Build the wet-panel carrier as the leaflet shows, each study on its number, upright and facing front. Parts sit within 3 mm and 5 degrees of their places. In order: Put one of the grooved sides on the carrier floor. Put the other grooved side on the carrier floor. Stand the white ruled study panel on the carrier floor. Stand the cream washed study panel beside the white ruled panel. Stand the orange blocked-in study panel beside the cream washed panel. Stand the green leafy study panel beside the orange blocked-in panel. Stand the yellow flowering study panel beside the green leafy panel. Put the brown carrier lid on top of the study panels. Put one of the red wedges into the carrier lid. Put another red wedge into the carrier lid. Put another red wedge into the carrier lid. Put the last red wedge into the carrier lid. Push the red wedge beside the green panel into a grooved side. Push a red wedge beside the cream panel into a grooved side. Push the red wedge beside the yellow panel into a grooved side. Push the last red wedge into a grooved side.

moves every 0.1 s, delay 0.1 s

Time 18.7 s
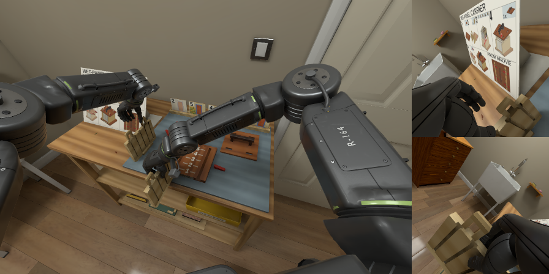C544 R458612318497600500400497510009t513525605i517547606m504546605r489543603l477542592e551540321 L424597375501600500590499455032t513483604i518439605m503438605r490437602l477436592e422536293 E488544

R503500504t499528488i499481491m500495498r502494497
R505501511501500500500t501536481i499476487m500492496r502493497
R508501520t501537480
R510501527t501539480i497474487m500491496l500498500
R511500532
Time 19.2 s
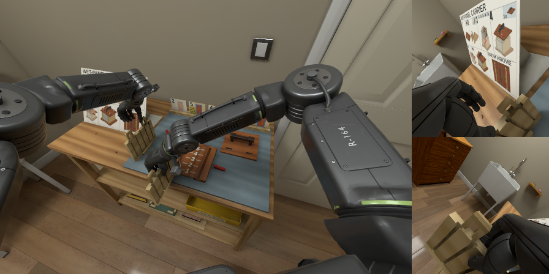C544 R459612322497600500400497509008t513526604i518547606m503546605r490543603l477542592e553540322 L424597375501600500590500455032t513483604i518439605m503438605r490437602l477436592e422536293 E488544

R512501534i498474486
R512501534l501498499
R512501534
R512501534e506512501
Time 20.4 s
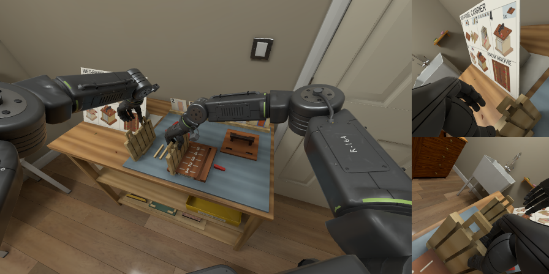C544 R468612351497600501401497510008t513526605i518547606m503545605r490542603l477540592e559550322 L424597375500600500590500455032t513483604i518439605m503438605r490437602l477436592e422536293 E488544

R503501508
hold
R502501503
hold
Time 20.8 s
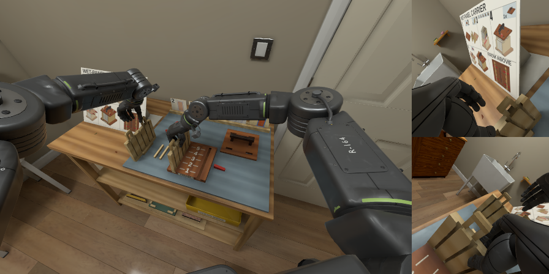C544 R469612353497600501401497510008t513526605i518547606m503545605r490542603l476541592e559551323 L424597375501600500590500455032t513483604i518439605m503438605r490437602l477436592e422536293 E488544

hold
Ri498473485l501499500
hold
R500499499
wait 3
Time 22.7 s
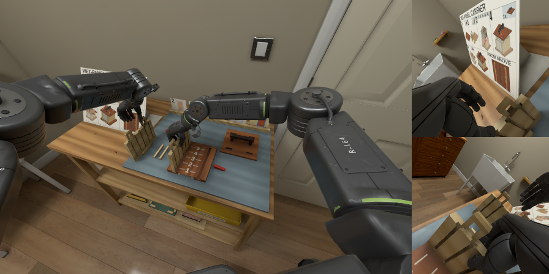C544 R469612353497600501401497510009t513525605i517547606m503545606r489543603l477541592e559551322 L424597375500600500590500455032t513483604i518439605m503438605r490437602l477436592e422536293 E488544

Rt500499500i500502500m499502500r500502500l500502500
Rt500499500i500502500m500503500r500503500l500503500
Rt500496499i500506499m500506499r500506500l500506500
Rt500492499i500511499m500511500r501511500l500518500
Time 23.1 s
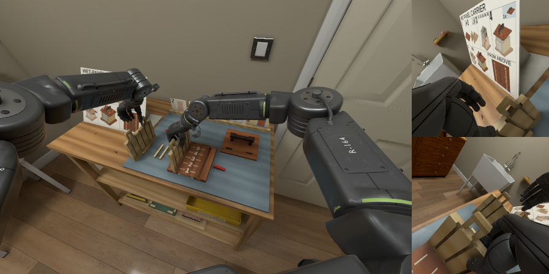C544 R469612353497600501400497509015t513522605i517550606m503549606r489546603l477544592e559551322 L424597375500600500590500455032t513483604i518439605m503438605r490437602l477436592e422536293 E488544

Rt500492499i500512499m500513499r500514500
Rt500496500m501510500r500510499l500512500
Rt499500500i500504500r500508499l501508499
Ri500501500
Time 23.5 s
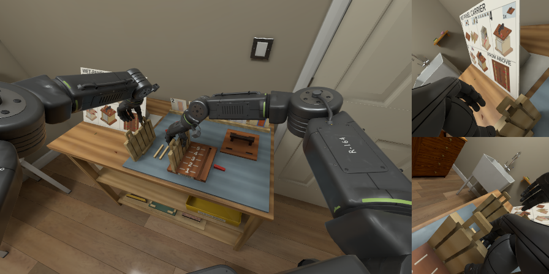C544 R469612353497600501400497509034t513515604i517562605m503561605r490559602l476561592e559551322 L424597375500600500590500455032t513483604i518439605m503438605r490437602l477436592e422536293 E488544

Rr500503500
R501492499t500501500l500501500 L500505499
R501483499 L500512499500500501500
R502471501500501500500 L500521499
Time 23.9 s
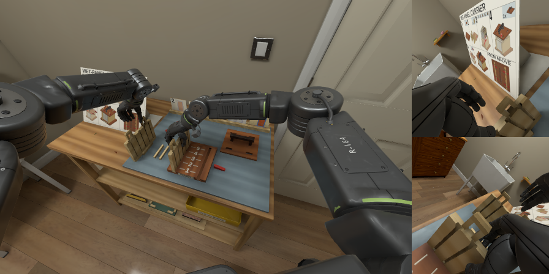C544 R469610353497600501400497509032t512517604i518562605m504562605r490562602l477564592e559550322 L424598375500600500590500455032t513483604i518439605m503438605r490437602l477436592e422537293 E488544

R504462503500503500500t500502500i500498500m500498500r500498500l500497500 L501526499
R513459511499509500500t500505500i500495500m500495500r500495500l500495500 L501530499
R524460522499517501500e516477494 L500531498
R537468533498524501500i500499500m500499500e521477492 L500529498
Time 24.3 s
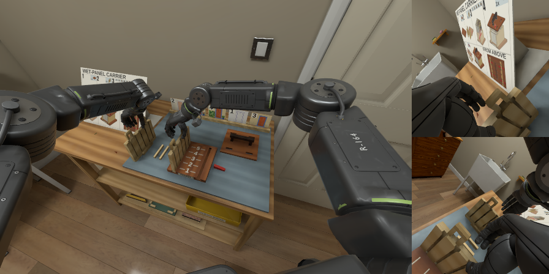C544 R471600356497600501401497515027t512520604i517559605m504559605r490559602l477561592e561546321 L424606375500600500590500456032t513483604i518439605m503438605r490437602l477436592e422541294 E488544

R545475541498530502500t501510498i500495499m500498499 L500525498t500498500i500502500m500502500r500502500l500502500
R550481545498533502500t501500500i500499500m500499500 L500516499t500495500i500505500m500505500r500505500l500504500
R551483547498534503500t501507498i500495499m500497499 L500509499i500505500m500505500r500505500l500504500
R552485548498535502500t500496501i500501500m500500501 Lt500496500i500505500m500505500r500505500l500505500
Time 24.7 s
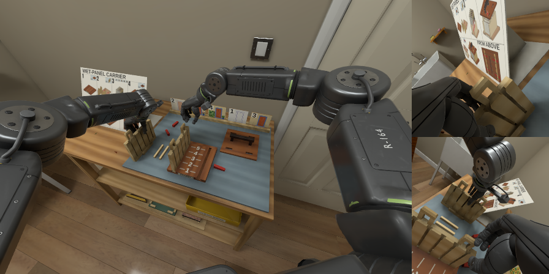C544 R485592369495600499411496546018t513525604i517556605m504557605r490557602l477559592e568539319 L424613375500600500590500455027t513481604i518441605m503441605r490440602l477439592e423545295 E488544

R551485548498535503500t499497501e511490494 Lt500497500i500505500m500505500r500505500l500505500
R552490548498535502500i500502501e506492496 Lt500497500i500505500m500505500r500505500l500505500
R552495548499535503500e502494498 Lt500497500i500505500m500505500r500505500l500505500
R552503548499535503500 Lt500497500i500505500m500505500r500505500l500505500
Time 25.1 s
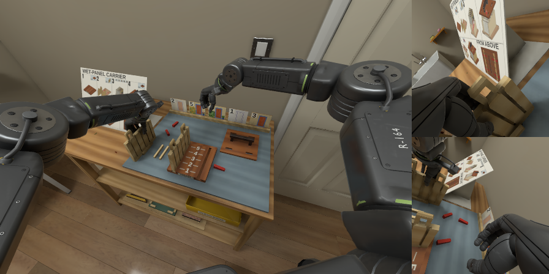C544 R503588387491600499439495579022t513522604i517557605m504557606r490557602l477559592e574536316 L424614375500600500590500455016t513476604i518448605m504448605r490447602l477445592e423546295 E488544

R552508548500535503500 Lt500496500i500506500m500505500r500505500l500506500
R552512548500535503500 Li500506500m500505500r500505500l500506500
R551514548501535503500 Lt500501500i500501500m500506500r500505500l500506500
R551515547501535503500 Li500500499m500506500r500506500l500506500
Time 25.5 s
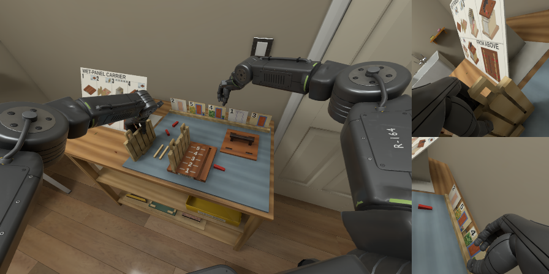C544 R517590401488599501469495595022t512522604i517557606m504557606r490557602l477559592e573537317 L424614375500600500590500455011t513476605i518451606m503452606r490452602l476451592e423546295 E488544

R550517546501534502500e472520511 Lt500493498i500506498m500501499r500507500l500506500
R543523540501530502500e467526513 Lt501482495i499510497m500502498
R535531532501525501500e466532511 Lt502474491i499514495m500503497r500503499
R522535520501516501500e471533510 Lt502473490i499514494m500505497r501505498
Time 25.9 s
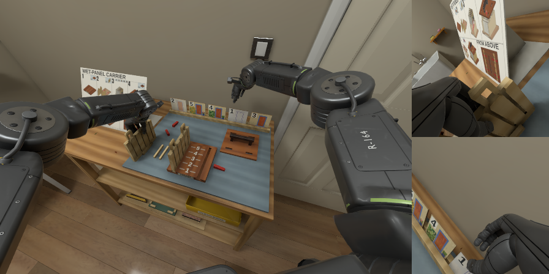C544 R532596416485599506504494600022t512522604i517557606m504557606r490557602l477559592e567542320 L424614375499600500590500455010t513476605i518453606m503454605r489457603l476458592e423546295 E488544

R512534510501509500500 Li499515494r501506497
R504524503
hold
hold
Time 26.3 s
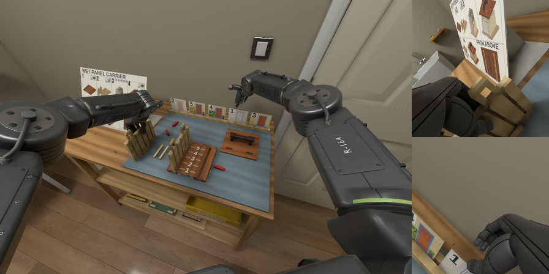C544 R537606421486599508516494599022t512522604i517557606m504557606r490557602l477559592e560551322 L424614375500600500589500455008t513475605i517453606m503454605r489457603l476458592e423546295 E488544

R499501497
hold
hold
hold
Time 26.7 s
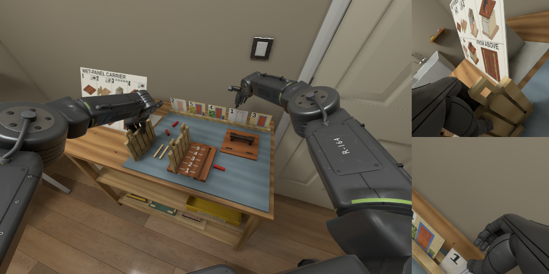C544 R537607421486599509515494599022t512522604i517557606m504557606r490557602l477559592e560551322 L424614375500600500589500455008t513475605i517453606m503454605r489457603l476458592e423546295 E488544

hold
R499498496 L499500497
R499498495
hold
L500500498
hold
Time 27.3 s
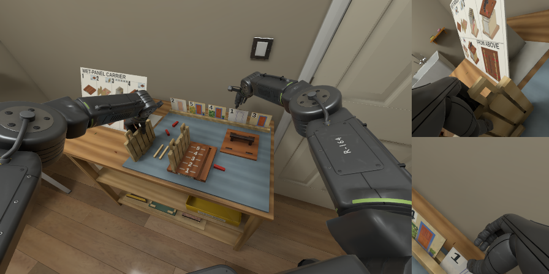C544 R537607420486599509515494599022t512522604i517557606m504557606r490557602l477559592e561550322 L424614375500600500589500455008t513475605i517453606m503454605r489457603l476458592e422546295 E488544

hold
L500490498
L500479496500501500500t500475490i500516493m501504498r502506497e498487497
L502469488500509500500e486473491
L505465478500518500500
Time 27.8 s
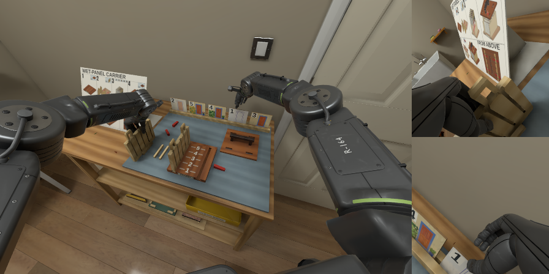C544 R537607420486599508515494599022t512522604i517557606m504557606r490557602l477559592e561550322 L424612375500600500589500455008t513475605i519453606m503454605r489457603l476458592e422544294 E488544

L508472467500527500500i493513494m500503499r501506497l501501499
L510483459500533500500
L512493455500537499500e450486466
R499499498 L513497453500539499500e451495465
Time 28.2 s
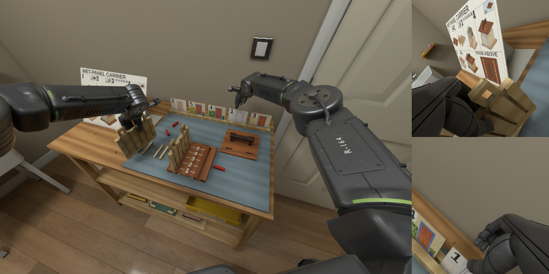C544 R537607420486599509515494599022t512522604i517557606m504557606r490557602l477559592e561551322 L427603365499600500573501431008t513475605i515453606m503455605r489458602l477459591e407532284 E488544

L513499453499539499500e454499464
L513499453499539499500i503516493r501503498e456505463
L513499453499539500500e459509463
L513498454500539500500
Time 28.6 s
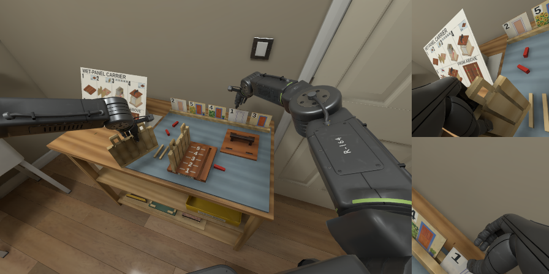C544 R537607420486599508515494599022t512522604i517557606m504557606r490557602l477559592e561551322 L431603351500600500538500407008t513475605i514453606m503455605r490459602l477459591e393532272 E488544

L512498454500539500500
L512499454500540499500
L513499453499540499500
L513499454499540499500r500503498e476515466
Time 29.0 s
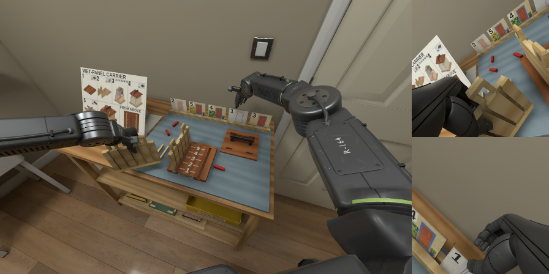C544 R537607421486599508515494599022t512522604i517557606m504557606r490557602l477559592e561551322 L435603337500600500495500400008t513475605i515453606m503455605r490458602l477459591e383535260 E488544

L513499454500539500500e480513468
L512499454500539500500
L513499454500539500500
L514499455500539499500
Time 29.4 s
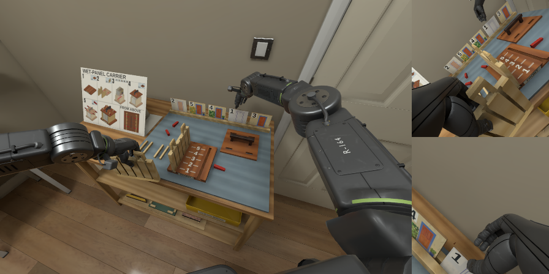C544 R537607421486599508515494599022t512522604i517557606m504557606r490557602l477559592e561551322 L440603322499600500454500411008t512475605i515453606m503454605r489457602l477459591e377538249 E488544

L518499459500540499500
L522499464500540499500
L529499471500540500500
L535499477499539500500e510499525
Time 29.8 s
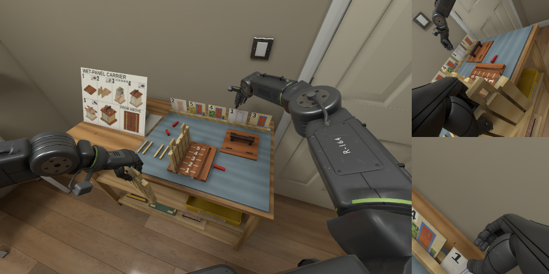C544 R537607421486599509515494599022t512522604i517557606m504557606r490557602l477559592e561551322 L446603310500600501421500439008t512475605i515453606m503454605r489457602l477459591e375541246 E488544

L541500482499539500500e515498536
L544499485499539500500i501517493r501502499e519499542
L546499486500539499500e523503545
L546499486500540499500e526504546
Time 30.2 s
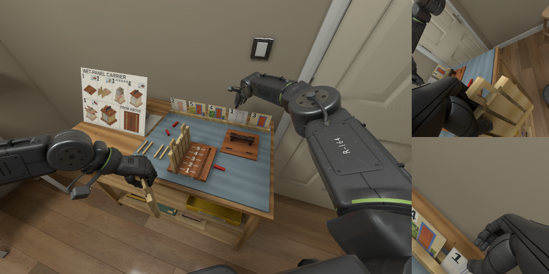C544 R537607421486599509515494599022t512522604i517557606m504557606r490557602l477559592e560551322 L458603304499600500403499477008t512475604i515453606m503454605r490457602l477459591e380540258 E488544

L546499486500539499500
L545500487500539499500
L545506490500537499500
L542513495500534499500
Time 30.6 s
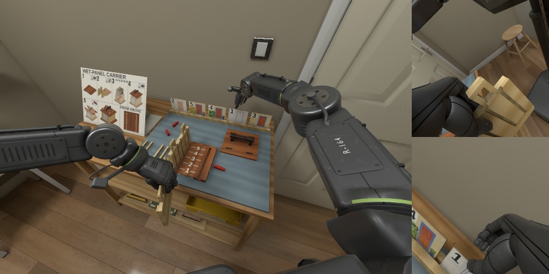C544 R537607421486599509515494599022t512522604i517557606m504557606r490557602l477559592e561551322 L471603301500600500401500515008t512475604i516453606m503454605r490457602l477459591e387541269 E488544

L532521502500524500500e537516537
L521523507500514500500
L510518507
hold
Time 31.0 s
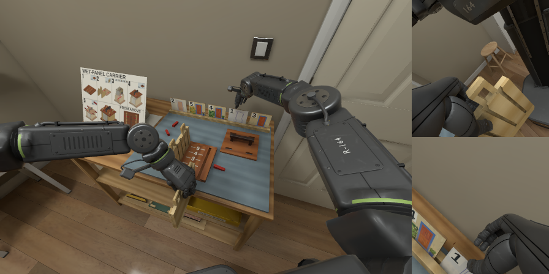C544 R537607421486599509515494599022t512522604i517557606m504557606r490557602l477559592e560551322 L482608301500600499411500545008t512475604i516453606m503454605r490457602l477459591e398546282 E488544

L500503500
hold
hold
hold
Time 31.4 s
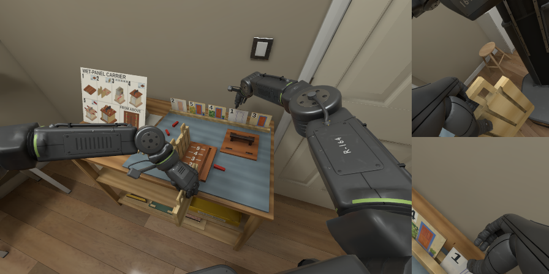C544 R537607421486599509515494599022t512522604i517557606m504557606r490557602l477559592e560551322 L483611302500600500411500546008t512475604i516453606m503454605r490457602l477459591e400547283 E488544

hold
hold
L500499500i501518492m500503499r500502499
hold
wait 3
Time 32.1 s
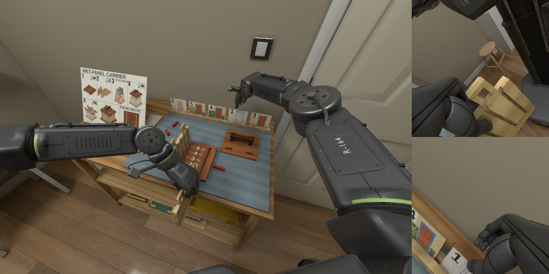C544 R537607421486599509515494599022t512522604i517557606m504557606r490557602l477559592e560551322 L483611302500600500411500546009t512475604i516453606m503454606r490456602l477458591e400548283 E488544

L499499499501500499500
L499498500503501497500
L499499501503501496500
L500499503
L501500504
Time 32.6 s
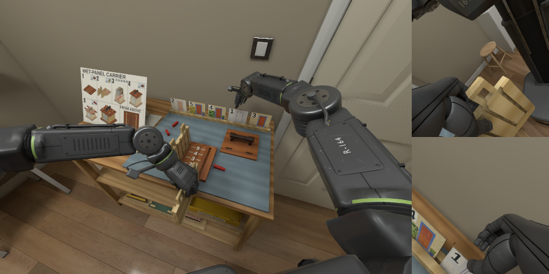C544 R537607421486599509515494599022t512522604i517557606m504557606r490557602l477559592e561551322 L483611303503600502412502547009t512475604i516453606m503454606r490456602l477458591e399549282 E488544

L502500506
L502500506r500501499l499500500
L503500506
L502501506
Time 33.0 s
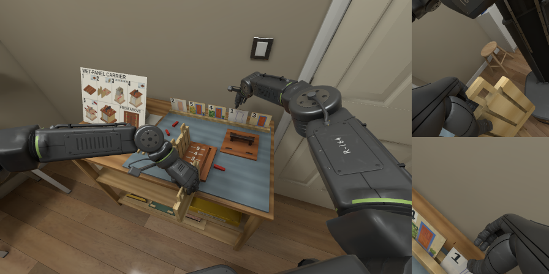C544 R537607421486599509515494599022t512522604i517557606m504557606r490557602l477559592e560551322 L483611305503600502412502547008t512475604i516453606m503454606r489456602l477458591e400549283 E488544

L502501506501500499500
L502501506
L502500506
L502500506501500500500
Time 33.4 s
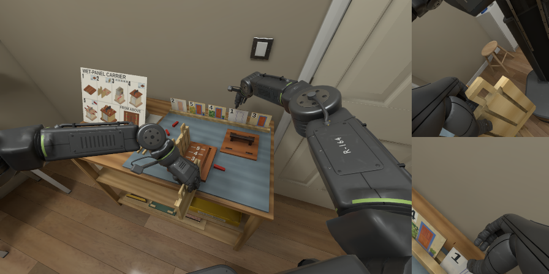C544 R537607421486599509515494599022t512522604i517557606m504557606r490557602l477559592e560551322 L484612307504600503412502547008t512475604i516453606m503454606r489456602l476458591e401550284 E488544

L502500505
hold
Lr500501500
hold
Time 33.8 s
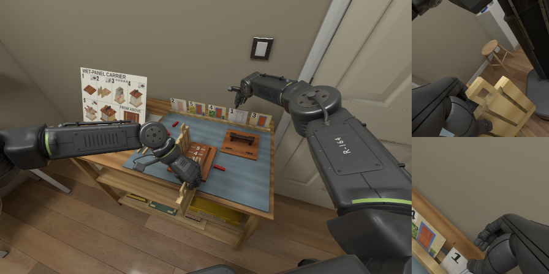C544 R537607421486599509515494599022t512522604i517557606m504557606r490557602l477559592e560551322 L485612309504600503412502547008t512475604i516453606m503454606r489456602l476458591e402551285 E488544

hold
L502500505501499499500t502472488i500520491m501504498l501501500
L504500511t504464481i500524487m501507496r500503499
L507500520501499499500t504463480l501502500
L510501527t504461479i497525487m500509496e517504511
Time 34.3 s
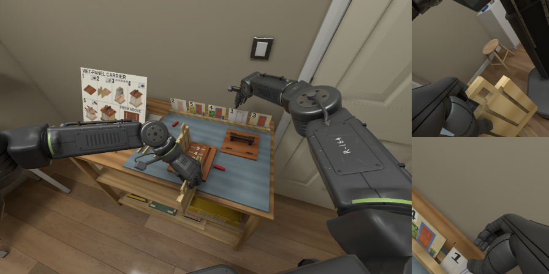C544 R537607421486599509515494599022t512522604i517557606m504557606r490557602l477559592e561551322 L486612312505600504411502546008t513474604i518453606m504454605r489456602l477458592e403551286 E488544

L511501531r501503499e523503514
L512500533501499500500l500503499e524504514
L511500533i497526487e525508514
L511500533e525509513
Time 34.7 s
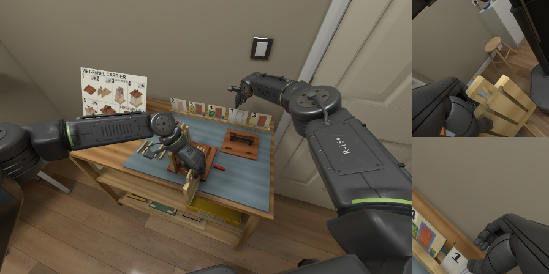C544 R537607421486599509515494599022t512522604i517557606m504557606r490557602l477559592e560551322 L489612321505600504411502546007t514474604i519453606m502455606r489456602l476459592e409552289 E488544

L511500533e527508513
L511500533e529508512
L511500533e532507513
L511500533e531507510
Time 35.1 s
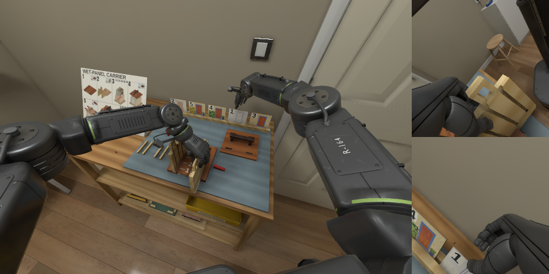C544 R537607421486599509515494599022t512522604i517557606m504557606r490557602l477559592e560551322 L492612332505600504411502546007t514474604i518453607m502455606r489456602l476459592e417555293 E488544

L509501528t502462480i497526486l501502499e528506508
L507500522e525505507
L505500516
L504500511
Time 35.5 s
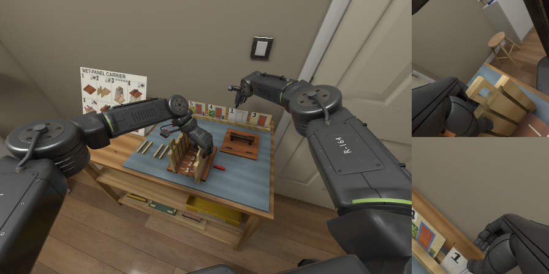C544 R537607421486599509515494599022t512522604i517557606m504557606r490557602l477559592e560551322 L495612342505600504411502546007t514474605i518453606m502455606r489457602l477459592e427556297 E488544

L503500508
L502500507
hold
hold
